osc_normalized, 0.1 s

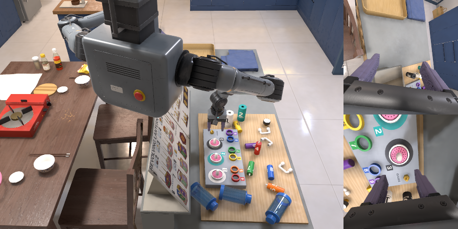R 388 -201 138, 7 3 -100, -40 92 0, 62. L 614 247 459, 55 -33 -76, 5 -90 43, 94. Base. Camera -820 -551 1304, 68 34 -65, 43 -90 -2

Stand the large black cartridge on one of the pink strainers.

[0.142, 0.055, 0.059, 0.025, -0.053, 0.000, -0.32, 0.000, 0.000, 0.000, 0.000, 0.000, 0.000, -1.00, 0.000, 0.000, 0.000]
